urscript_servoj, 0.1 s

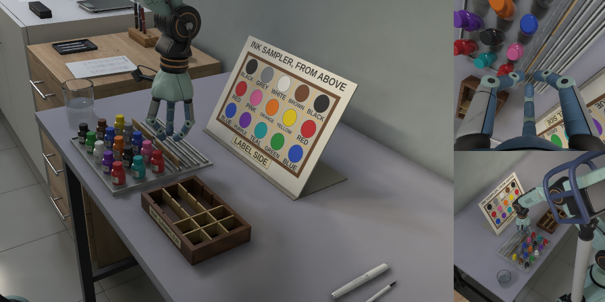R joints -25 44 91 -6 43 -1, 460 226 825, -8 -5 -100, 85 51 -9, 18, tips 0 -17 146, 14 8 147, -15 8 147. Torso joints 274. Base. Camera 479 -731 1343, 10 86 -51, 100 -9 4
servoj([-0.4385, 0.7646, 1.5874, -0.1024, 0.7546, -0.0257])
rq_move(223)
set_thumb([0.000, -0.017, 0.146])
set_index([0.014, 0.008, 0.147])
set_middle([-0.015, 0.008, 0.147])
set_torso([0.274])
set_base([0.000, 0.000, 0.0000])

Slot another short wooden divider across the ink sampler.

servoj([-0.4424, 0.7890, 1.5796, -0.1014, 0.7363, 0.0048])
set_thumb([0.000, -0.018, 0.146])
set_base([0.000, 0.000, -0.0001])
